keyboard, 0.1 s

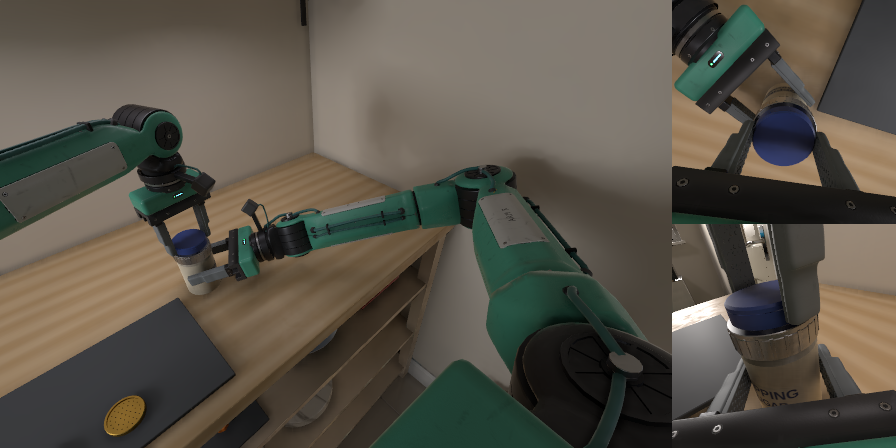R -281 453 451, -95 18 -25, -26 0 97, 64. L -279 380 451, 0 100 0, -61 0 -79, 61. Base. Camera 505, 0 61 79, 100 0 0

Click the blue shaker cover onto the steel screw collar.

R> x9 L> f5 x10
